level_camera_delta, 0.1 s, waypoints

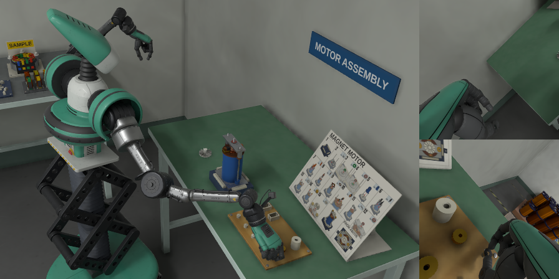R 240 1137 1047, 0 100 -1, 67 -1 -74, 5, tips 18 32 106, 18 60 108, 7 44 65, -10 41 58, -21 41 52. L -276 822 1970, -1 100 0, -97 -1 -26, 8, tips 15 -31 124, 15 -63 126, 7 -44 74, -10 -40 66, -22 -39 59. Base. Camera 1161, 2 54 84, 100 -3 0

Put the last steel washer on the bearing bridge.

R480460560501479500495t500503499i500496498m500500500r500500500l500500500 L500500501500501499499t500500500i500501499m500500500r500500500l501501499 B500500500
